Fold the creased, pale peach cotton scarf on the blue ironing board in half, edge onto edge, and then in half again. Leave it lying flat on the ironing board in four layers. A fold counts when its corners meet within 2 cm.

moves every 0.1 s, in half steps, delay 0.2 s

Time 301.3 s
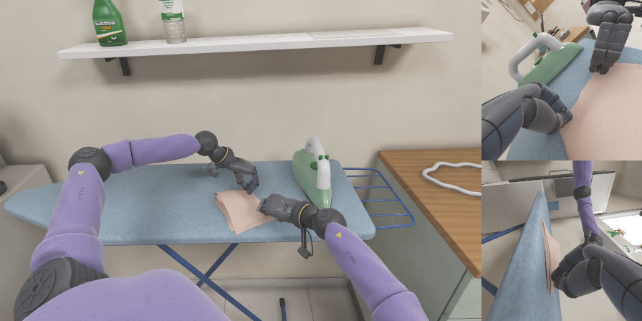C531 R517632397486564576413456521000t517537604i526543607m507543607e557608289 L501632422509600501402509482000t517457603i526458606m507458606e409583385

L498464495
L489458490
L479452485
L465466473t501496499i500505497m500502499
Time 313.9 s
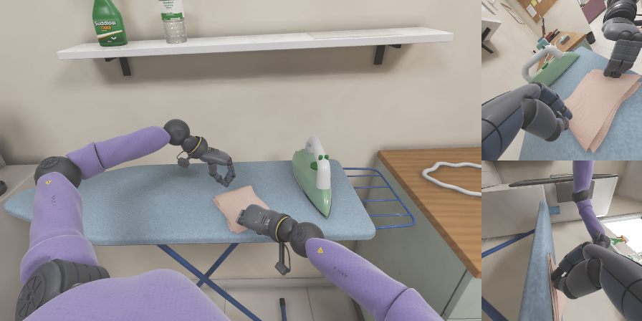C531 R503631387486564576413456521000t517537604i526542606m507542606e563601286 L483621415507600501402507480000t516467604i526452608m507452608e393585378

R520496488 L496500446497490510500t500521500i500482499m500485500e495506497
R514512491 L496502446497490510500m500489499e496502498
R503516495t501511497 L495500448497488510500t501504500m500495499
R500510496t501510497i500495496m500498498 L495502448496488512500i500498499
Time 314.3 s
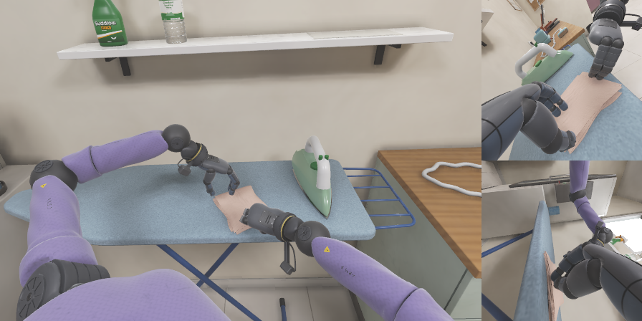C531 R506631385486564576413456521000t517537604i526542606m507542606e566601284 L482621405500600499404500473042t516490604i526432608m507432608e390586377

R499502497i500493496m500496498 L495502448496490512500
R497502501t501511496i500492496 L495502448498490512500
R495502502t501510496i500491496 L497504449497490510500t500499501m500500499
R495502502 L500512453498492508500
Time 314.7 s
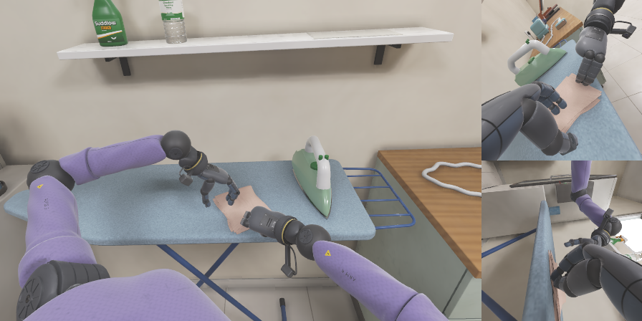C531 R506632385486564576413456521000t517537605i526542606m507542606e565603284 L481622395492600497407491465045t516491605i526430607m507430607e390586377

R493502501 L502518461497494505500
R492502503 L504518471
R492502503 L503514481
L501508489
